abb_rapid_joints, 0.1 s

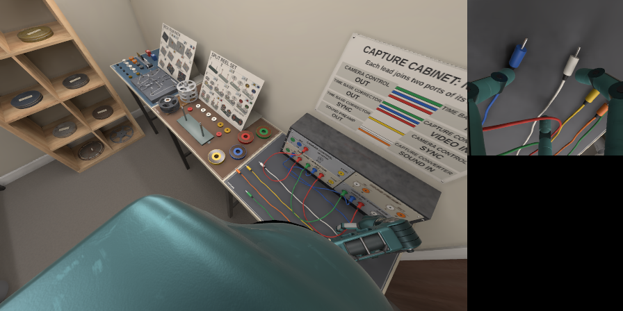R joints 33 23 88 11 -82 159, 468 -234 886, -16 3 -99, -97 18 16, 90, tips 0 -54 152, 46 27 152, -46 27 153. Torso joints 732. Base. Camera 81 48 1614, 40 37 -84, 68 -73 0
MoveAbsJ [32.6,22.8,87.7,11.2,-81.7,159.0], vmax, fine, tool0;
g_MoveTo 90.0;
Set_thumb [0.0,-53.6,152.4];
Set_index [46.0,26.6,152.4];
Set_middle [-46.1,26.6,152.6];
Set_torso [732.1];
Set_base [0.0,0.0,0.0];

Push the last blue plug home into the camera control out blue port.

MoveAbsJ [32.4,23.3,87.5,10.9,-82.2,159.8], vmax, fine, tool0;
g_MoveTo 89.9;
Set_thumb [0.0,-52.9,152.3];
Set_index [45.9,26.9,152.3];
Set_middle [-46.2,27.1,152.7];
